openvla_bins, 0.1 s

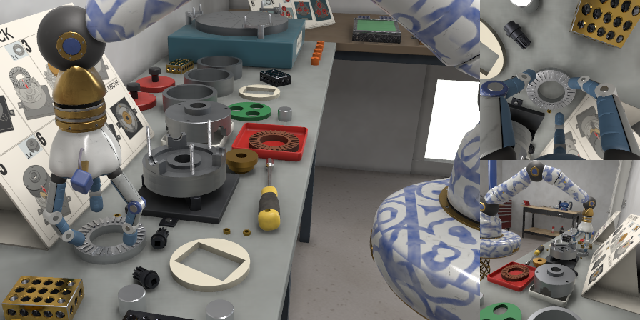R -194 91 709, -1 91 42, -95 -14 27, 78, tips 0 -50 147, 21 11 146, -58 32 145. Base. Camera 426, 0 -91 -42

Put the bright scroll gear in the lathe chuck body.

129 121 127 128 145 135 186 128 123 128 137 133 128 125 130 128 128 128 128
